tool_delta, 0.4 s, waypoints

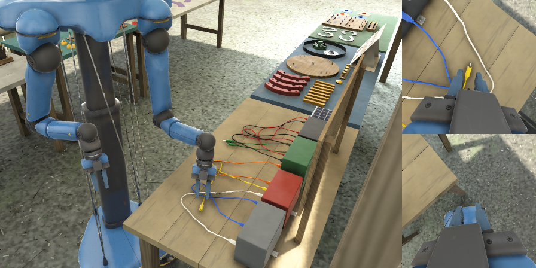R -362 962 1004, 20 91 -35, -87 0 -50, 30. L 41 1005 1013, -3 92 -40, -100 1 10, 30. Base. Camera 1079, 2 57 82, 100 -4 0

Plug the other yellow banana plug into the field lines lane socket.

R500500500 L484501548495501508500 B500500500
